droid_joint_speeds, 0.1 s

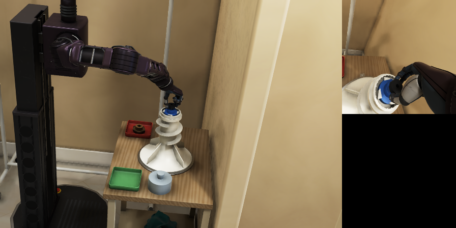R joints 109 38 -127 112 -118 34 -124, 502 -65 281, -1 -1 -100, 81 59 -1, 31, tips 12 18 105, 20 62 105, 5 61 105, -9 34 56, -18 32 50. Torso joints 726. Base. Camera 472 -1764 1208, 2 87 -50, 99 4 10

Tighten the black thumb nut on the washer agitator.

[-0.33, -0.08, 0.49, 0.33, -0.97, 1.39, 2.08, 0.86, 0.006, 0.079, -0.026, -0.005, -0.038, -0.011, 0.000, -0.043, -0.016, 0.001, 0.001, -0.010, 0.000, 0.000, 0.000, 0.000, 0.000, 0.000, 0.00]
